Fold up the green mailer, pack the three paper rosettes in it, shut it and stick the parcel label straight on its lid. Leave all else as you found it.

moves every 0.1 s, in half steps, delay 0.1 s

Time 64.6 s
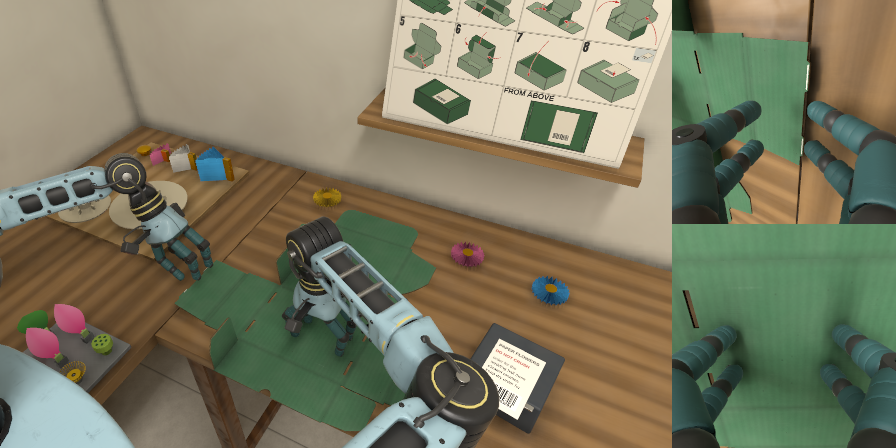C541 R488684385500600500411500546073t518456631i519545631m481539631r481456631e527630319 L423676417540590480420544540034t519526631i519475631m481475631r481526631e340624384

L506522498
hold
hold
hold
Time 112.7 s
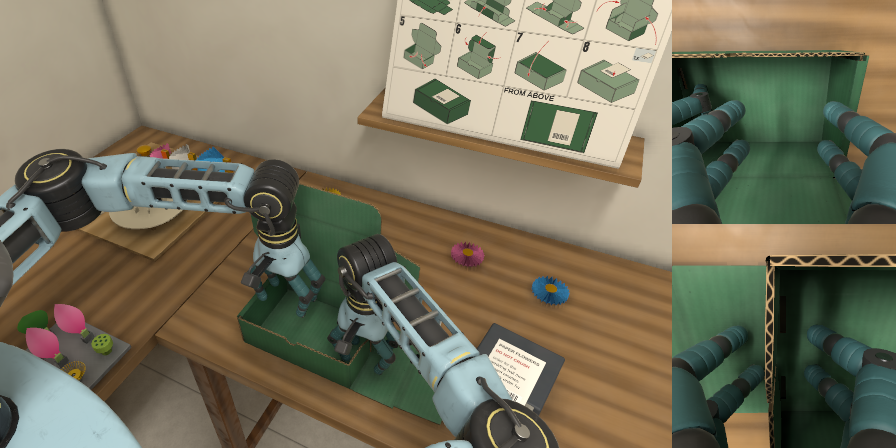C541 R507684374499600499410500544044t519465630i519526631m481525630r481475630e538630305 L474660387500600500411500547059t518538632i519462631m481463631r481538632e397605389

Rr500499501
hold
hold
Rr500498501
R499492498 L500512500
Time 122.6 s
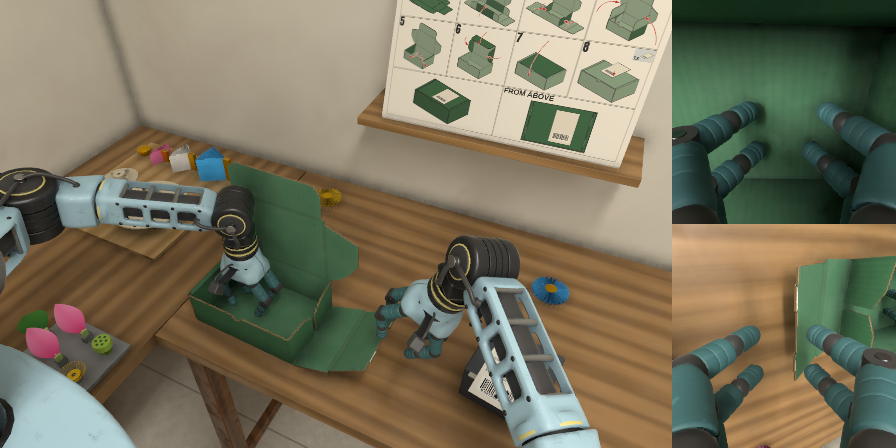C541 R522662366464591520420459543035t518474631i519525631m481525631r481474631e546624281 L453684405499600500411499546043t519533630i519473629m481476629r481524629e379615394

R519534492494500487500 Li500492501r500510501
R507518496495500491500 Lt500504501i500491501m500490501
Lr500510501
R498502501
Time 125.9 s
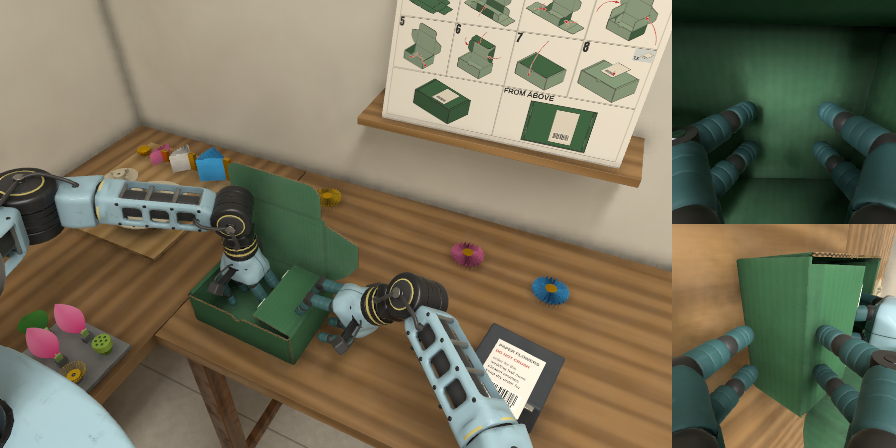C541 R487672384432563537444423530048t518469631i519533631m481533631r481470631e541638290 L454684404500600500411500546045t519533630i519472630m481471630r481532630e379615394

R497512503i500498501m500497500
Rm500495500
Ri500495500m500494500
Ri500494500m500493500
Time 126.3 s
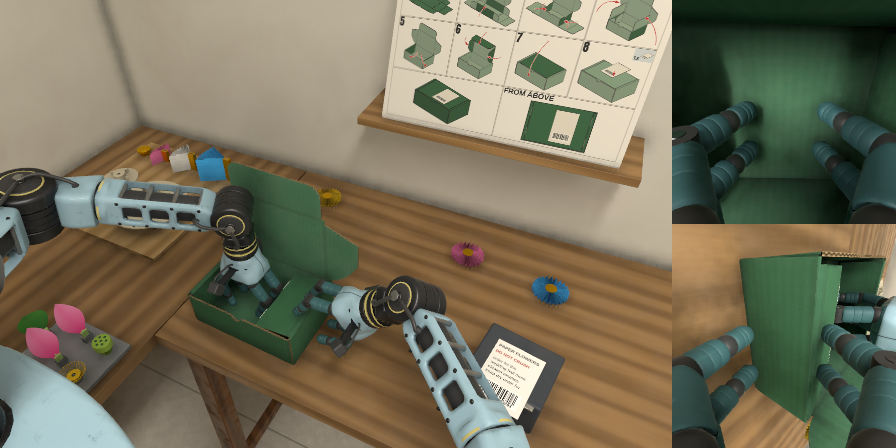C541 R487674385432563537444423530051t518469631i519536632m481535631r481470631e540639290 L453684404500600500411500546045t519533630i519472630m481471630r481532630e379615394

hold
R498508501i500493499m500492500
R493506504493500492500t500505500i500500499m500499500r500504500
R484500509486500478500m500501500
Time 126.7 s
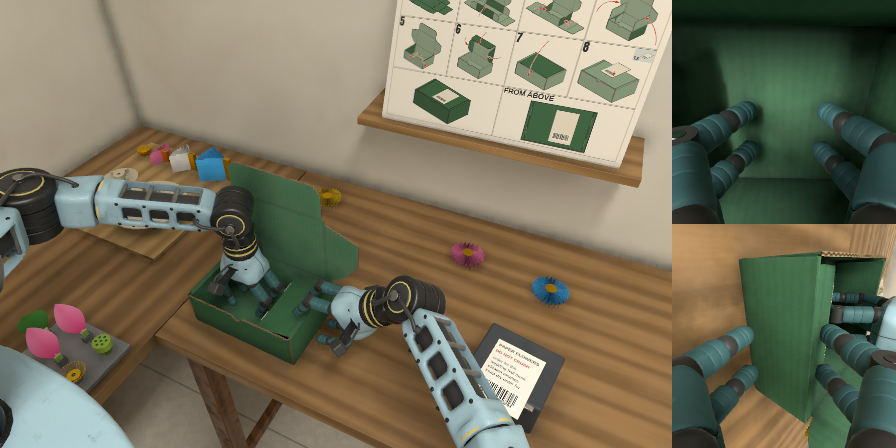C541 R487674385432564537444423530049t518469631i519535632m481534631r481470631e540639290 L453684404500600500411500546045t519533630i519471630m481471630r481532630e379615394

R475498514477500461500r500504500
R472498516469502445500t500505500r500504500
R475502516463502432500t500505500r500504500
R480508514459502424500m500499500r500504500
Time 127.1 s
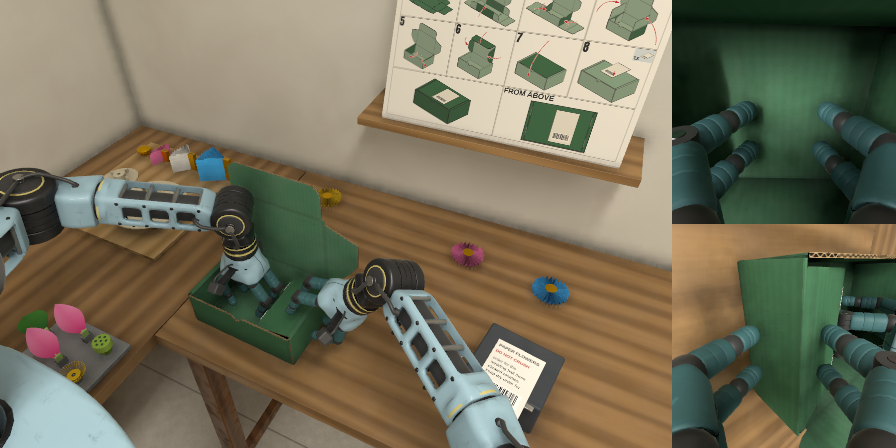C541 R484674386445578530432437537046t518474631i519536631m481536631r481473631e539634298 L453684405500600500411500546045t519533630i519471630m481471630r481532630e379615394

R486510512459500422500t500502499i500494499m500493499r500505499
R489514509461500423500t500503499i500490499m500490499r500506498
R492514507467500436500t500505499i500489499m500489499r500507498
R494516505478502456500i500493500m500493500r500506499
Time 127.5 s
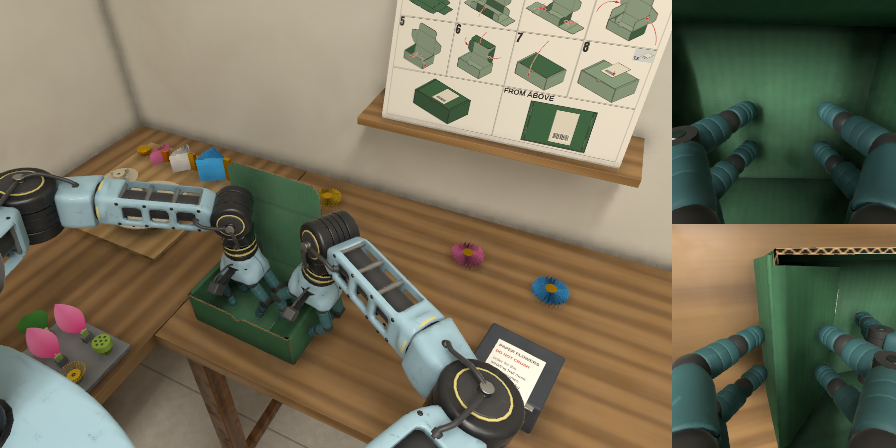C541 R482676387483598509414481547038t518478630i519532630m481533630r481478630e530625318 L453684405500600500411500546045t519533630i519471630m481471630r481532630e379615394

R497514503488500476500t500505499i500495500m500495500r500506499
R497512503494500490500t500507498i500495499m500494499r500508498
Rt500508498i500494499m500493499r500510498
Rt500509498i500493499m500492499r500511497
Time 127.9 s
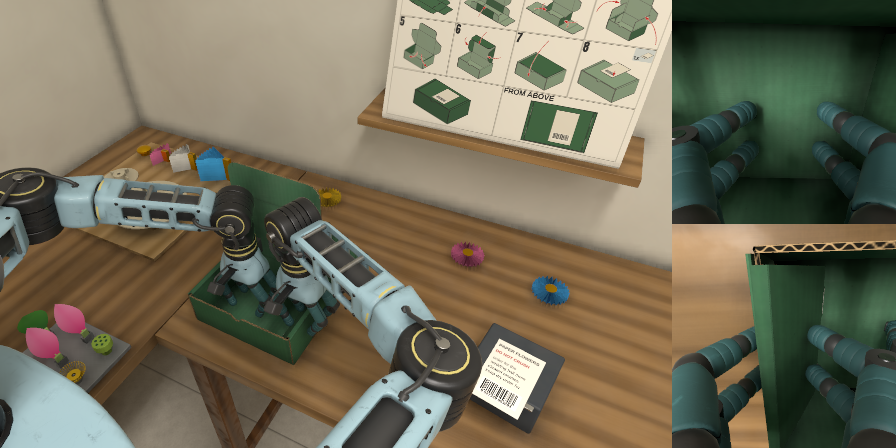C541 R482677388503600499413503548028t518481630i519525630m481526630r481481630e523622325 L453684405500600500411500546045t519533630i519471630m481471630r481532630e379615394

Ri500493499m500492499r500512497
Rt500508498i500493498m500492498r500512496
Rt500508498i500493499m500492498r500512496
R494504502t500510497i500493498m500492497r500514495
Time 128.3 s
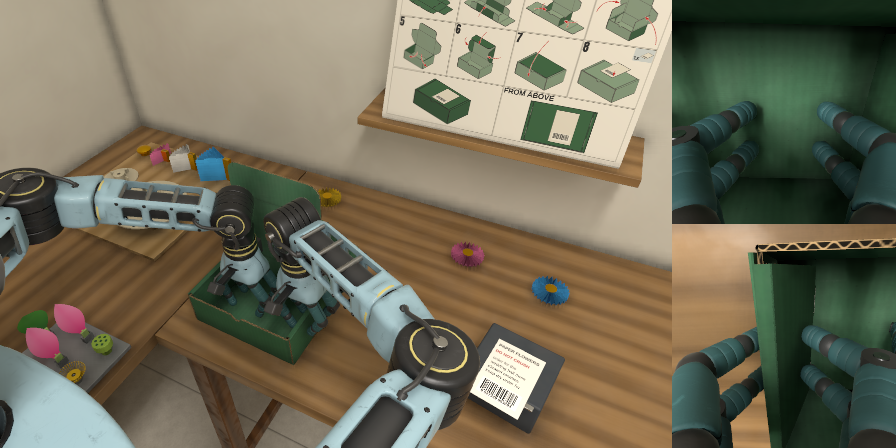C541 R482677387504600498413505549021t518483630i519521629m481521630r481484629e522622326 L453684405500600500411500546045t519533630i519471630m481471630r481532630e379615394

R497502503502500506500t500510496i500493498m500492497r500515494
R498500501504500507500t500511496i500493498m500492497r500516494
R500498500505500512500t500511496i500492497m500491497r500516493
R502494499506498513500t500511496i500490497m500489497r500517493
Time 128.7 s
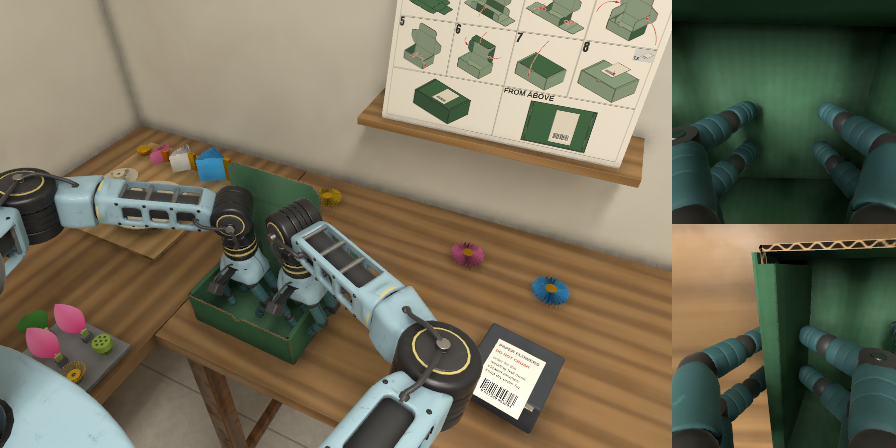C541 R483677387503600499413503549018t518485629i519519629m481520629r481486629e523622325 L453684405500600500411500546045t519533630i519471630m481471630r481532630e379615394

R502492499507498515500t500512495i500489496m500488496r500518492
R503488497507498515500i500487495m500486495r500518491
R503488497507500515500t500512495i500485494m500484494r500518491
R502488499505500512500i500484493m500483493r500519490
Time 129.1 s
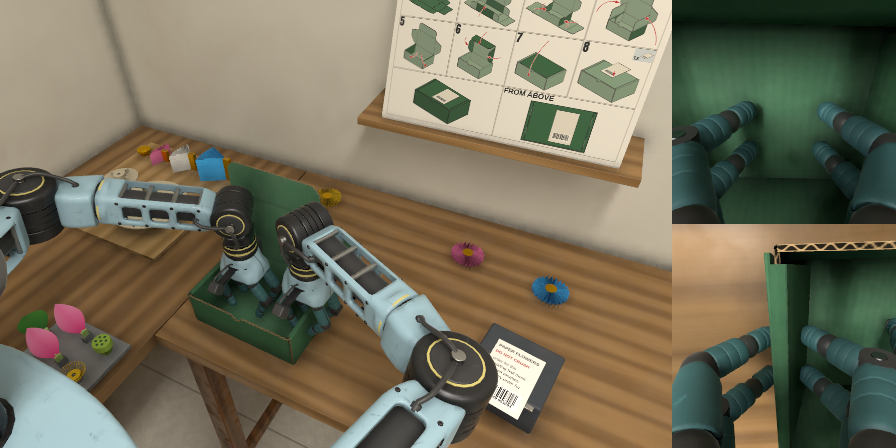C541 R483677387496600503413495548016t518487629i519520629m481520629r481488629e527623322 L453684405500600500411500546045t519533630i519471630m481471630r481532630e379615394

Rt500512494i500483493m500482492r500520489
Rt500512494i500482492m500481492r500520489
Rt500513493i500481492m500480491r500521488
Ri500480491m500479490r500522487
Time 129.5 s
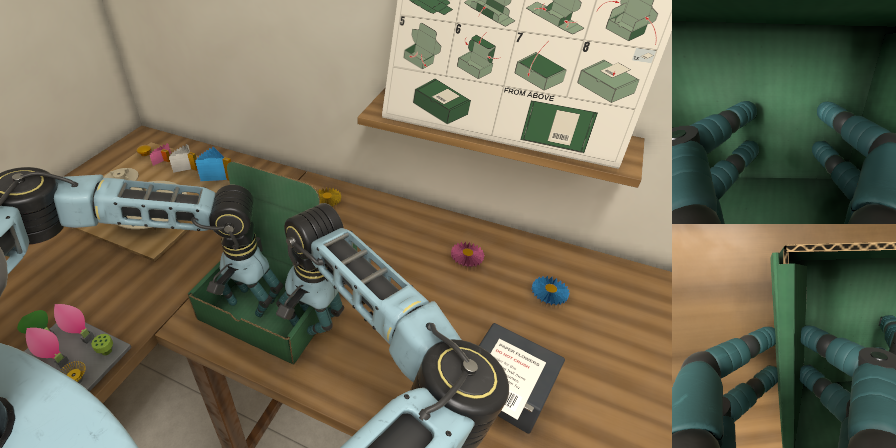C541 R483676387491600505413490548014t518488628i519519629m481520629r481489628e528624320 L453683405501600500411501546045t519533630i519471630m481471630r481532630e378615394

Rt500514493i500478491m500477490r500523487
Ri500478490r500524486
R498492501501500502500t500515493i500478490m500477490r500524485
R498490501502500506500t500515492i500480490m500479490r500525484
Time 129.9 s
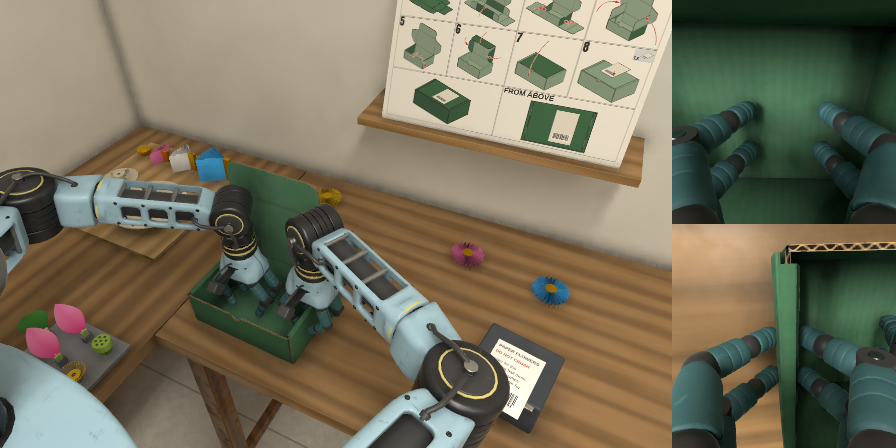C541 R484676387491599505413490548010t518489628i519515628m481516628r481490628e529624319 L453683405501600500411501546045t519533630i519471630m481471630r481532630e378615394

R496486501506500510500t500519491i500479489m500477488r500529482
R498486501509500516500t500520490i500478488m500477487r500530480
R498488501511500519500i500477487m500475486
Rt500520489i500475486m500474485r500531478
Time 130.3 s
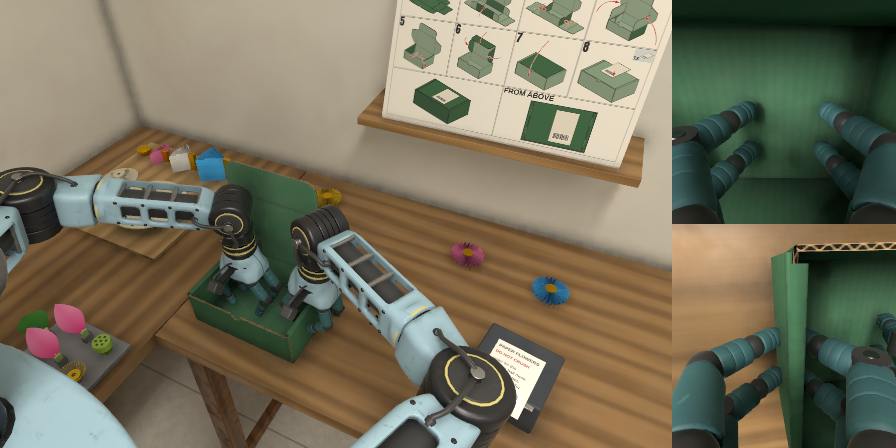C541 R484676386487599507414485548003t518492628i519512628m481513628r481493628e530625317 L454683405501600500411501546045t519534630i519472630m481471630r481533630e378615394

Rt500520488i500473484m500472483r500531477
hold
hold
R491504505489498481500t500511495i500485493m500484493r500517490
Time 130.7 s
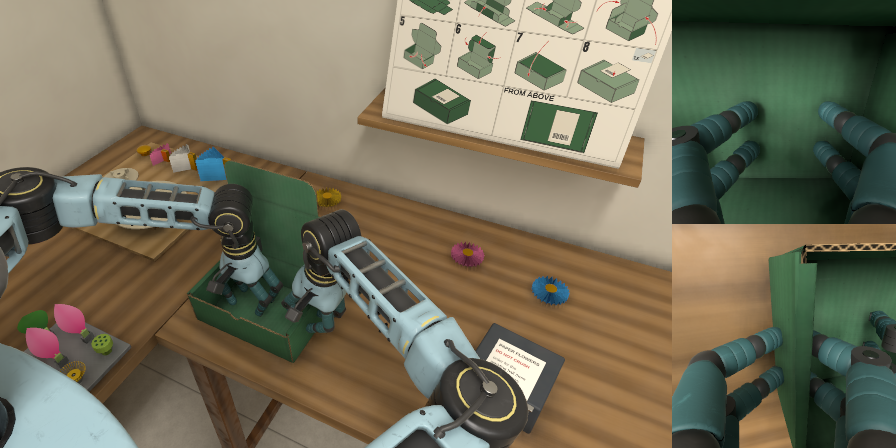C541 R484676386481598510415479548003t518493628i519512628m481513628r481494628e532626315 L454683405501600500411501546045t519534630i519472629m481472630r481534631e378615394

R488516505480498462500t500501500i500501500m500501500r500501500
R488516505480500462500t500498500i500502500m500502500r500498500
Rt500497499i500505500m500505500r500497499
R493506504t500489500i500511501m500511501r500488500
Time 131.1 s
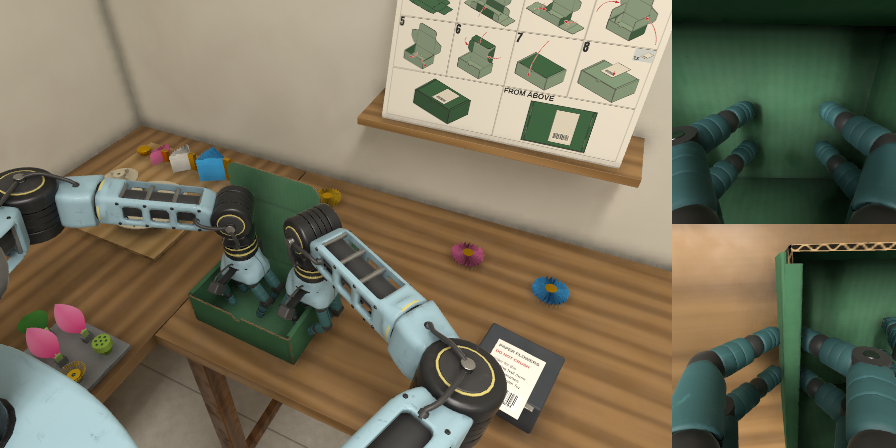C541 R484677387496600502412495548007t518490629i519513628m481514629r481491629e527623321 L454684404500600500411500546048t519534630i519470630m481470630r481534630e379615394

R496500501t500485502i500510502m500510502r500485501
R498478501t500484502m500507502r500483502
R500452500t500492502i500504502r500491502
R502430499t500498501m500502501r500497501
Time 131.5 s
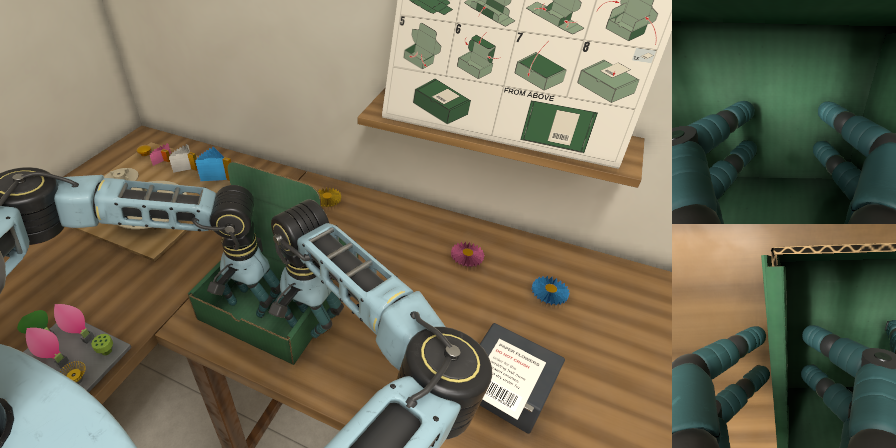C541 R483676387500600501412500548031t518476630i519523630m481523630r481477630e525623323 L453684405500600500411500546048t519534630i519469630m481469630r481533630e379615394

R506424498499498498500
R515434493496498495500i500501500
R524450488495500494500
R525474486495500491500
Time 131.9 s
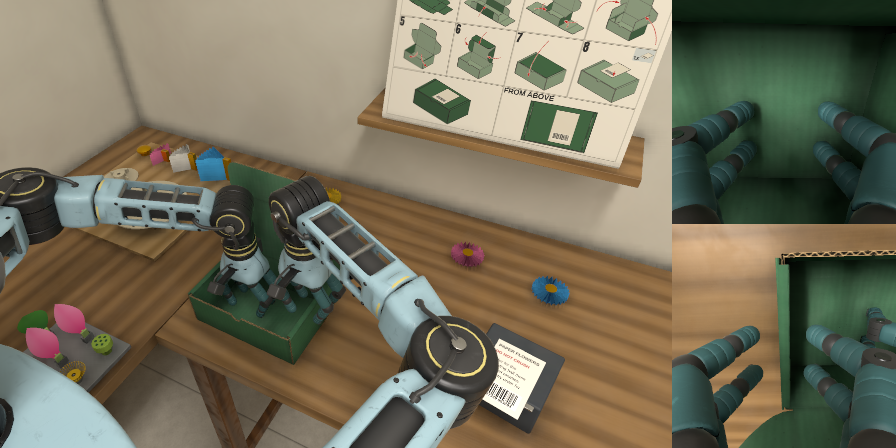C541 R484665386501600500412500548035t518474631i519525631m481525631r481474631e526618323 L453684405500600500411500546048t519534630i519469630m481469630r481533630e379615394

R522496489494500490500
R513518494
R504530499
R500536500
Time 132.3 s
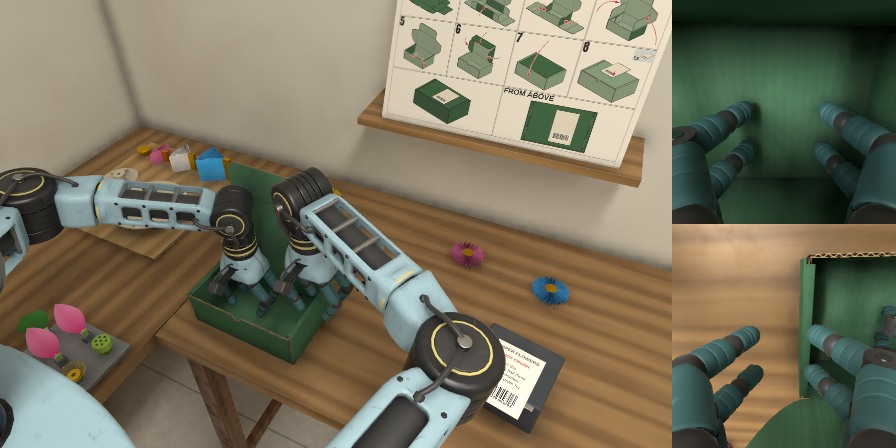C541 R488662384506600497412506548035t518474631i519525631m481525631r481474631e527616323 L453684405500600500411500546048t519534630i519469630m481469630r481533630e379615394

R498534501
R500530500
R503530500i500501501m500502501
R503528500i500502501m500503502
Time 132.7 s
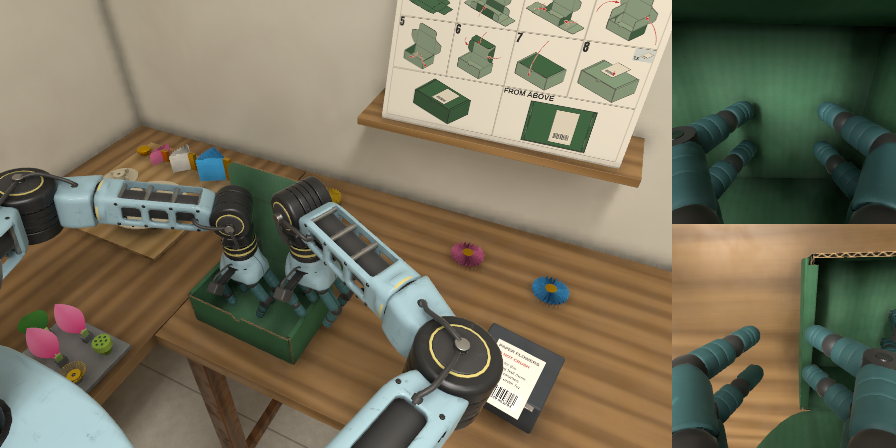C541 R488666384506600498412506548034t518474631i519524630m481523630r481474631e527617322 L453684405500600500411500546048t519533630i519469630m481468630r481533630e379615394

R504522499497502500500i500503502
R509502498500500506500m500505503
R513480494505502515500i500504502
R522464489513504528500i500504502m500505503
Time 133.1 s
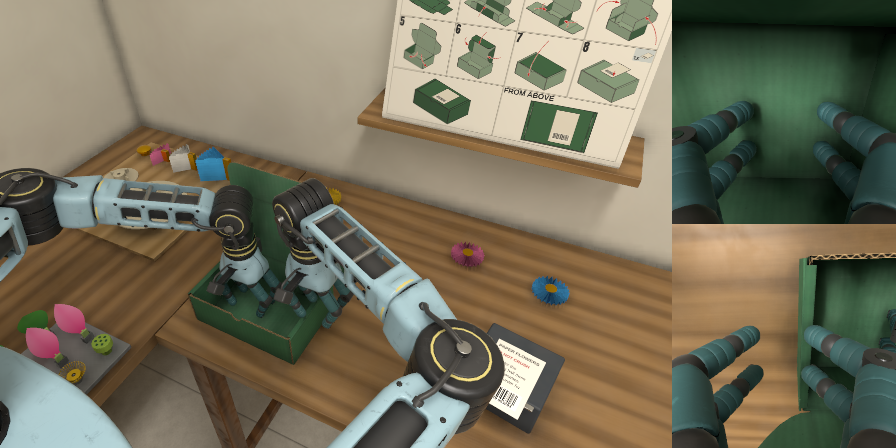C541 R488666384504600499412504548034t518474631i519524630m481523630r481474631e527618322 L453684405500600500411500546048t519533630i519469630m481468631r481533630e379615394

R531452481523508539500i500502501
R540458476528512545500i500499500m500499500
R546472474529516546500m500498499
R547480475530516548500
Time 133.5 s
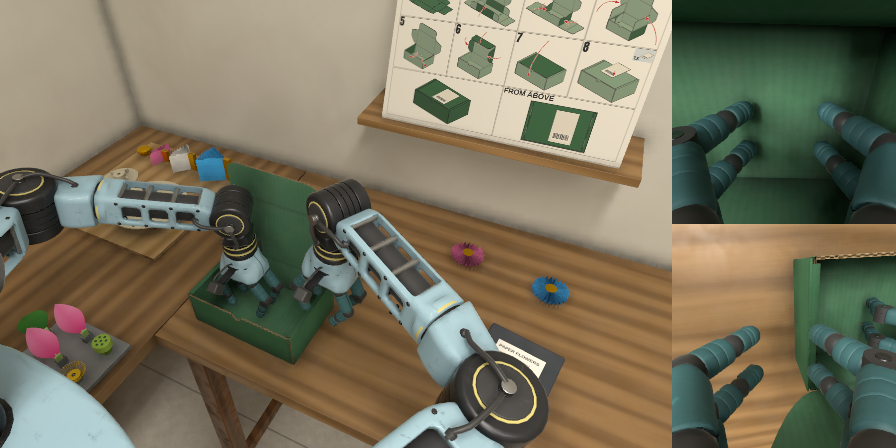C541 R492660382485598510416482550037t518474631i519527632m481528632r481474631e536619311 L453684405500600500411500546048t519533630i519469630m481468630r481533630e379615394

R550484481530516548500m500498499
R556486497532518546500
R563488515531520542500
R560490525527520535500
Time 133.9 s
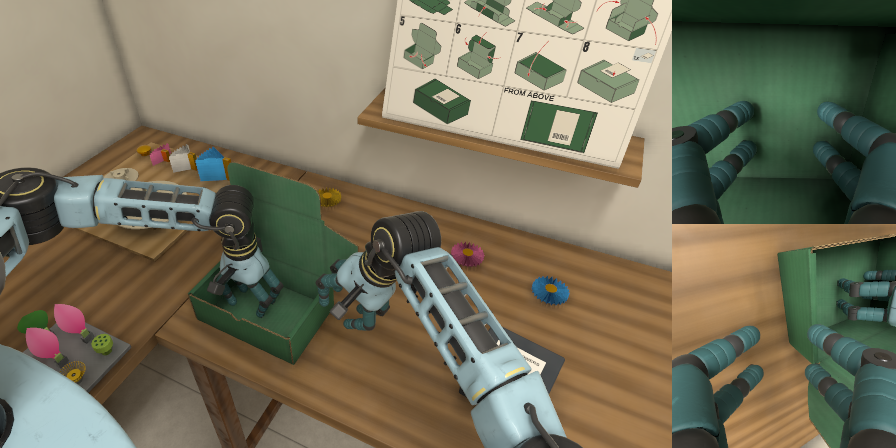C541 R500656379461587530430451552036t518474631i519526632m481526631r481474631e544624292 L453684405500600500411500546048t519533630i519469630m481468630r481533630e379615394

R549492527521516527500
R528496518514510517500
R513498510
R504500505
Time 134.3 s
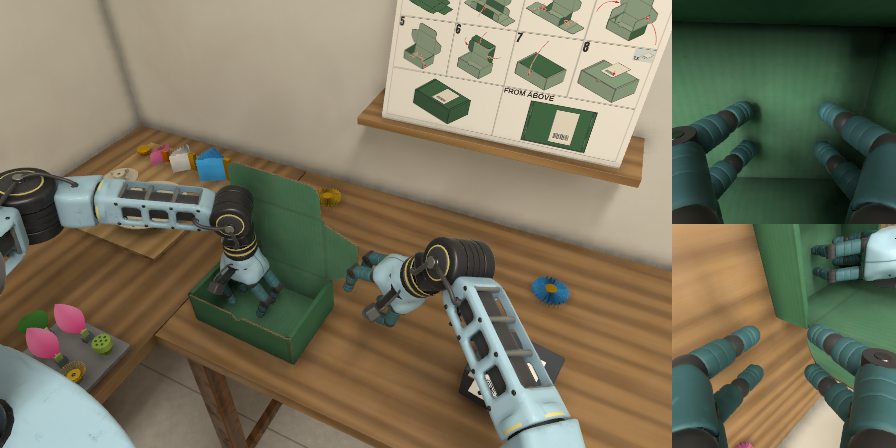C541 R508654383450574545445433550036t518474631i519526632m481525631r481474631e546626284 L453684405500600500411500546048t519533630i519469630m481469630r481533630e379615394

hold
hold
hold
R505502525503502503500e497498518
R509502548504502505500
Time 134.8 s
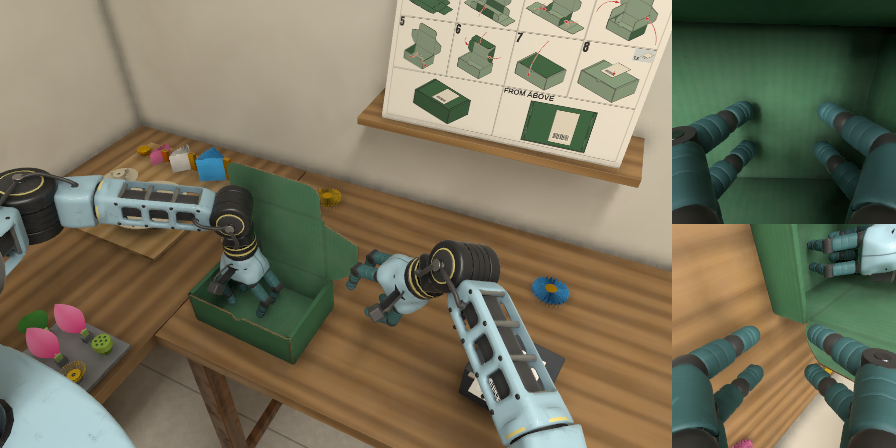C541 R509654383450573547446432549036t518474631i519526632m481525631r481474631e546626283 L453684405500600500411500546048t519533630i519469630m481469630r481533630e379615394

R493502556504502505500
R468502546
R455502518
R453502491
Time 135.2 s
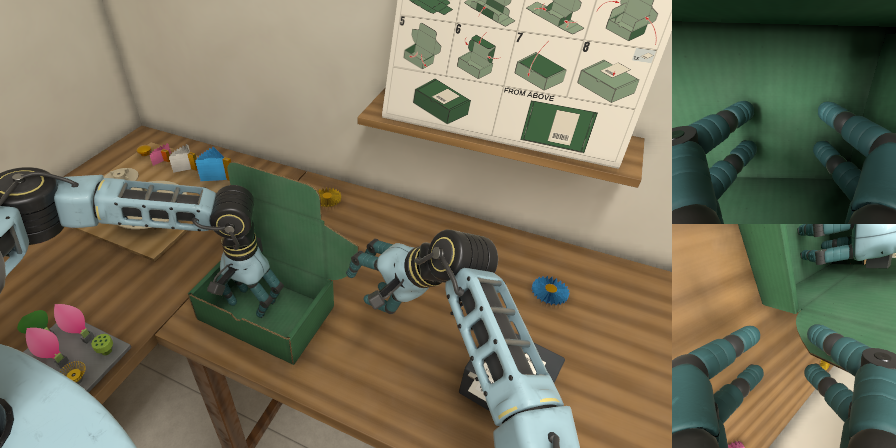C541 R508655390449571548448429549036t518474631i519526632m481525631r481474631e544627289 L453684405500600500411500546048t519533630i519469630m481469630r481534630e379615394

R453504464501502502500
R450508451503500503500
R443510452505500506500
R433510462507500508500m500501500
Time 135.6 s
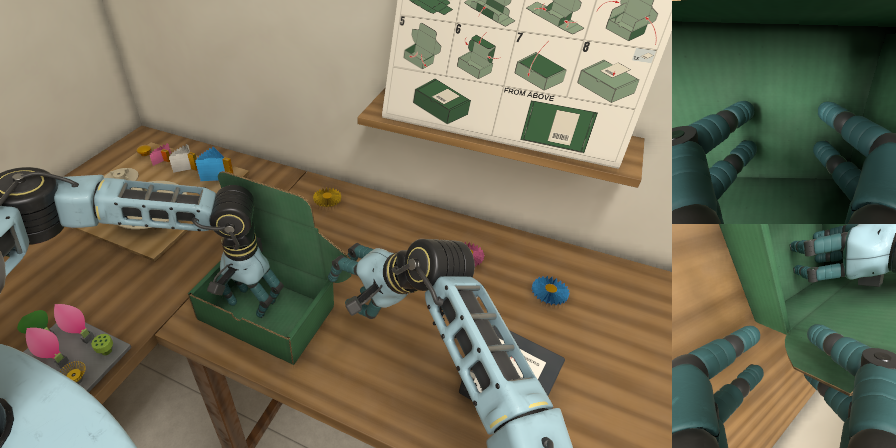C541 R500655387449570550449429548036t518474631i519526632m481525631r481474631e545627286 L453684405500600500411500546048t519534630i519469630m481469630r481534630e379615394

R426508479509500511500
R424506497510502512500
R422502519510506512500m500503500
R426500540510508512500
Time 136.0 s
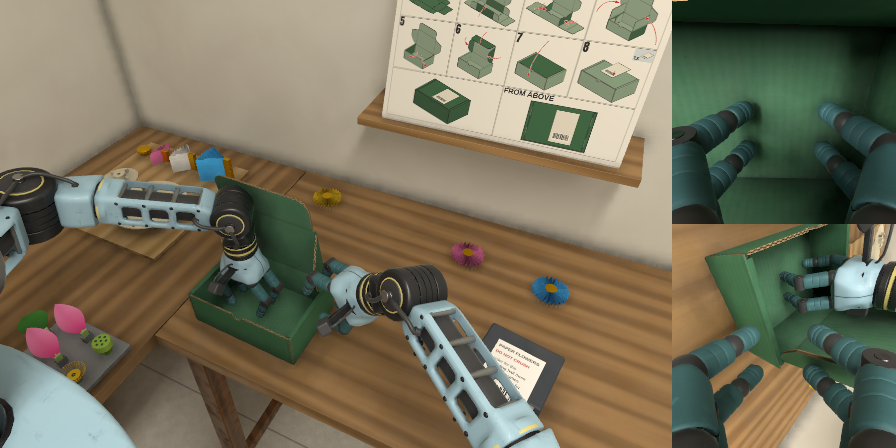C541 R489656382446565554453424545036t518474631i519526632m481524631r481474631e545628282 L453684405500600500411500546048t519534630i519469630m481469630r481534630e379615394

R437498556509510511500m500504501
R452496567507510508500
R470494573505508503500
R486496570m500504501
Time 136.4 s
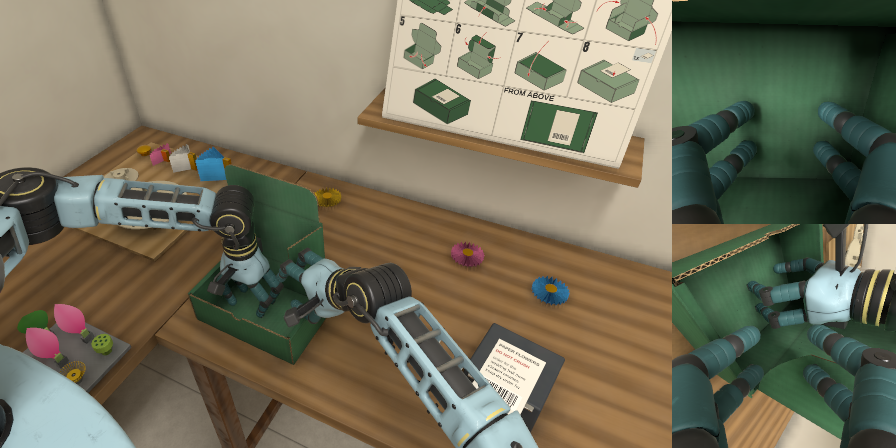C541 R479656390445558560461419543036t518474631i519526632m481525631r481474631e543632290 L453684405500600500411500546048t519534630i519469630m481469630r481534630e379615394

R501498562
R507500552
R507500533m500503501
R502500509500500500500
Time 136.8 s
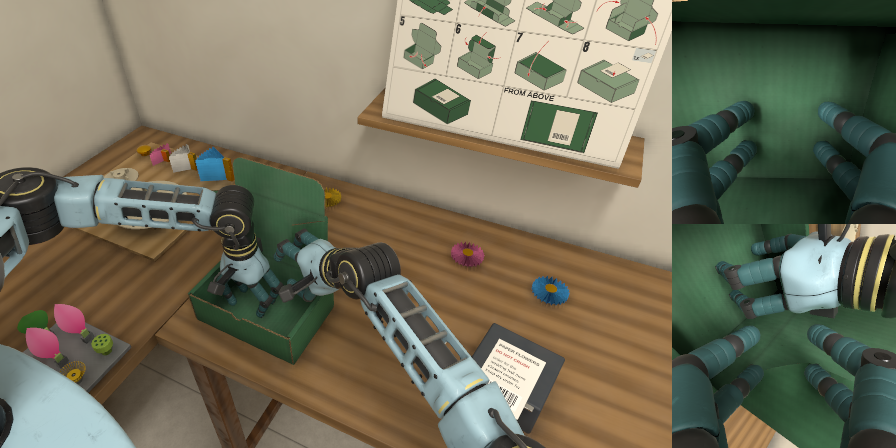C541 R477655400446557561462418543036t518474631i519526632m481526631r481474631e539633299 L453684405500600500411500546048t519534630i519469630m481469630r481534630e379615394

R497500450497496497500
R498500396493492495500e534478426 L496520498
R521500364488488489500 L493500492500502500500
R543498366483484483500 L490472485500504500500
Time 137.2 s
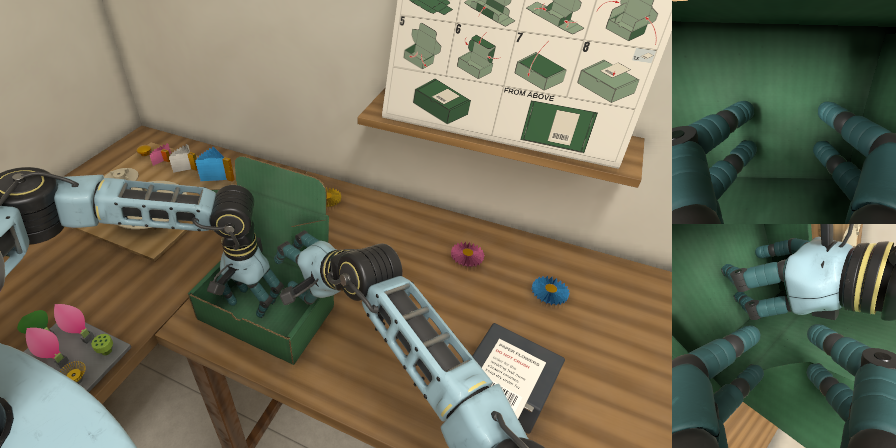C541 R478655395445559560460419543036t518474631i519526632m481528632r481474631e541632295 L453684405500600500411500546048t519533630i519469630m481469630r481534630e379615394

R530496403478480477500m500499500 L485426476
R503492442475476471500 L478384474499504498500t500502500i500496500m500496500r500503500
R478492471474474467500m500498499 L461374486494502490500t500501500m500498500r500502500
R470494486474474467500 L443386504487502479500
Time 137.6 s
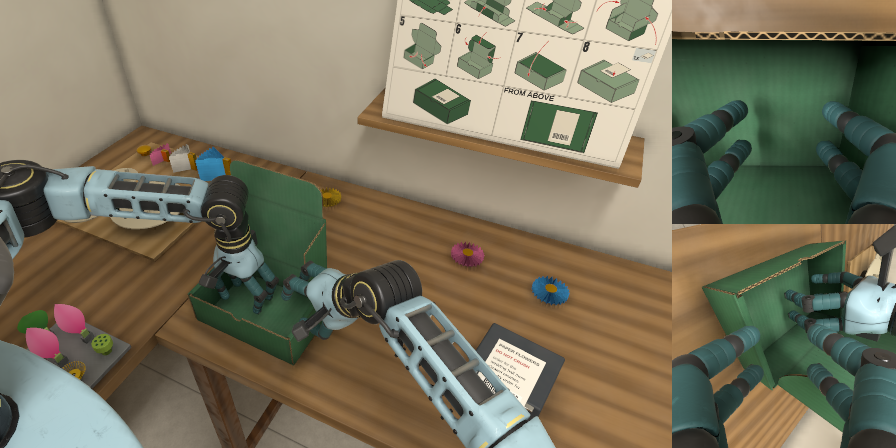C541 R483655377448570548447429546036t518474631i519526632m481527632r481474631e546627284 L451674402500600500412500547057t519537631i519464631m481464631r481537631e375611394

R468496493476474465500 L424408528483500467500
R466496495476476465500 L410426545479498460500
R463498500474478464500 L402450560478490456500
R461504510476484463500 L399472570478484456500
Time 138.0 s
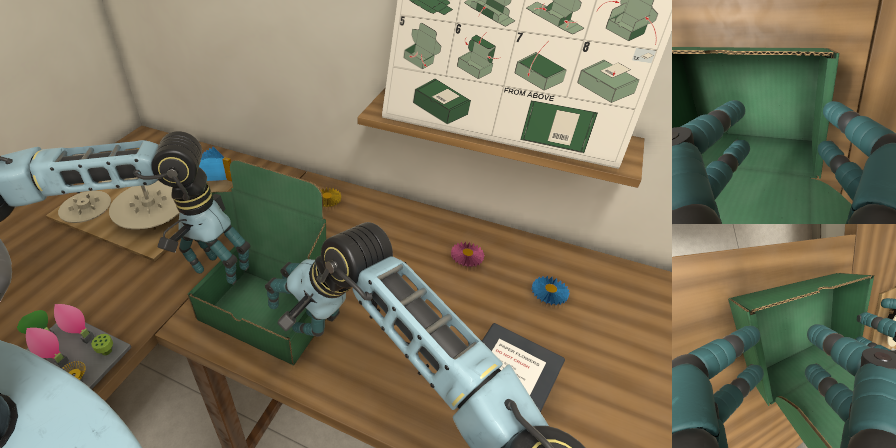C541 R478654376457585529428448546036t518474631i519526632m481526631r481474631e543623297 L441657405516598492414518547059t519538631i519462631m481462631r481538631e357608392

R456510525476490460500 L398488577481478456500
R453516537478496459500 L403496580482478457500
R448520544478498459500 L423500582482478457500
R450520546478500459500 L450504580485478458500
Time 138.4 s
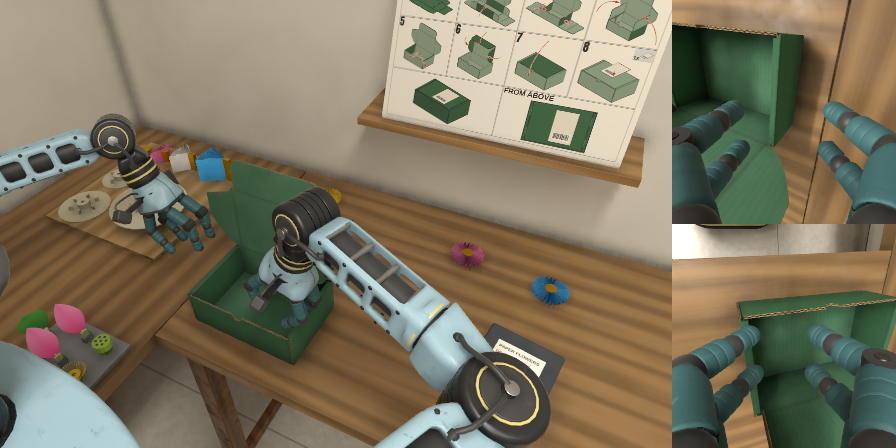C541 R471656379475596513416472546036t518474631i519526632m481526631r481474631e534618315 L425653417542589483418546534059t519538631i519462631m481462631r481538631e338612384

R457518539483500465500 L478506569487480464500
R468514530487500472500 L497506555491484471500
R482508516493500482500 L505502533496490483500
L506500513
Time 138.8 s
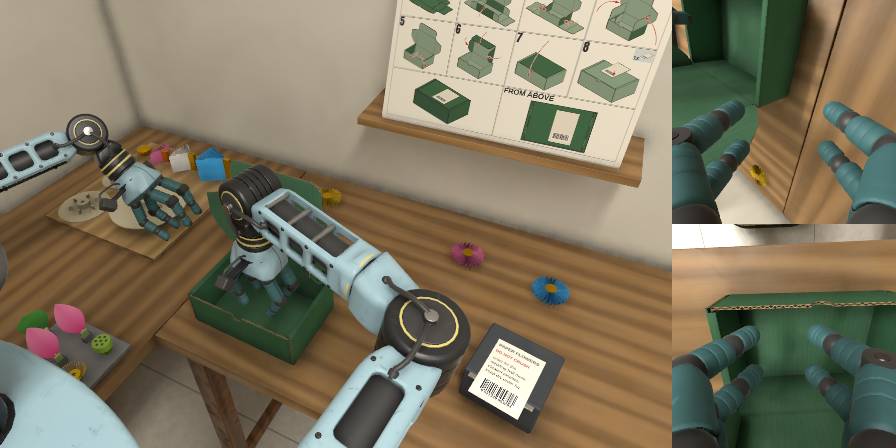C541 R464659386496600501412496548036t518474631i519526632m481526631r481474631e518614330 L419654430563576482427565520059t519538631i519462631m481462631r481538631e334616382

hold
hold
hold
hold
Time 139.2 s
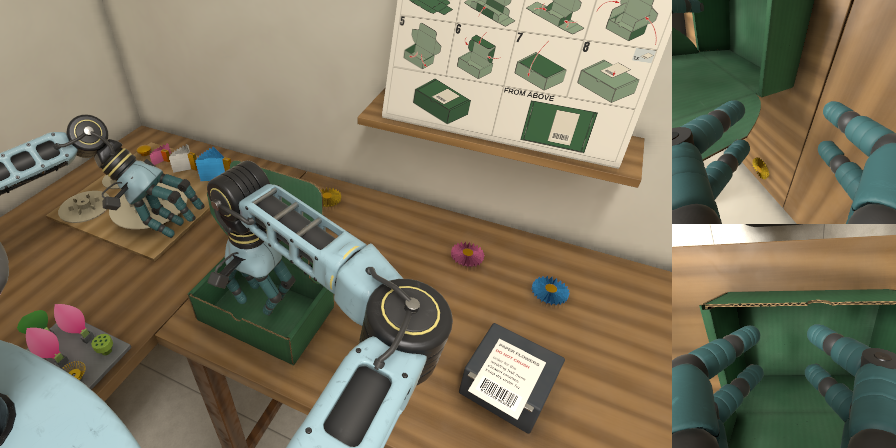C541 R463660387500600500412500548036t518474631i519526632m481526631r481474631e515613332 L420654432566573483429568518059t519538631i519462631m481462631r481538631e335616382

hold
R502500496 L502498496
R503500495 L503498495
hold
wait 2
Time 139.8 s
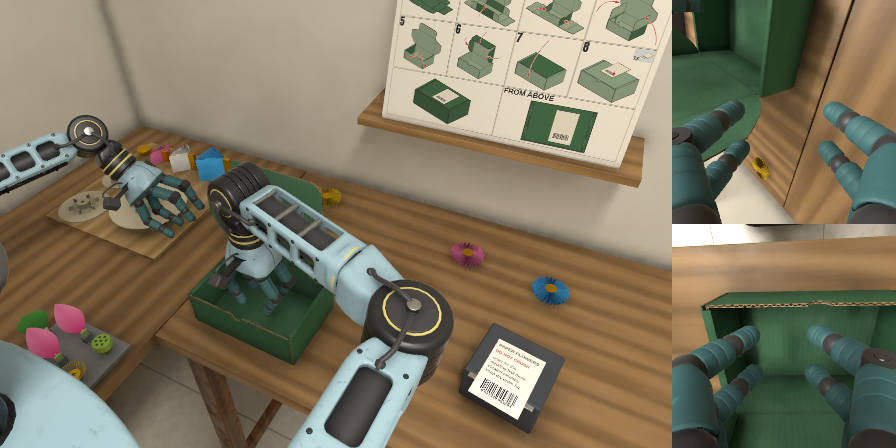C541 R463660386500600500412500548036t518474631i519526632m481526631r481474631e516613331 L420654431566573483429568518059t519538631i519462631m481462631r481538631e335616382

R505514506t500495500i500505499m500505500r500495500 Lt500495500i500505500m500505500r500495500
R510532515t500488500i500512499m500512500r500488500 Lt500488500i500512500m500512500r500488500
R518558527 Lt500491500i500508500m500508500r500492500
R524576537 Lt500492499i500513498m500512498r500487498
R527588540i500504500 Lt500496500i500504500m500504500r500496500
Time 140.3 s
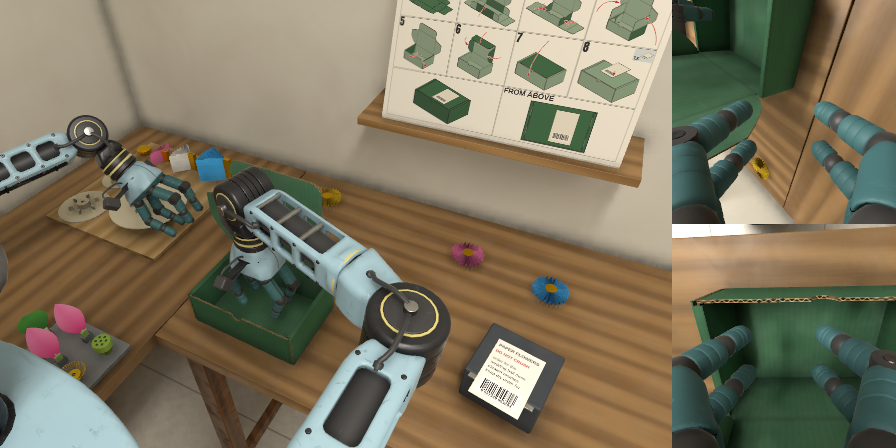C541 R465665389500600499412500548053t518465631i519534631m481534631r481466631e515615332 L420654431566573483429568518043t519529631i519470631m481470631r481530631e335616382

R524592537 Lt500491498i500513497m500514497r500487497
R516580525 Lt500482495i500525492m500526491r500475492
R508564512503498500500 L504498499t500501501i500499501m500498501r500501501
R503546503 L518500511499498496500m500491502
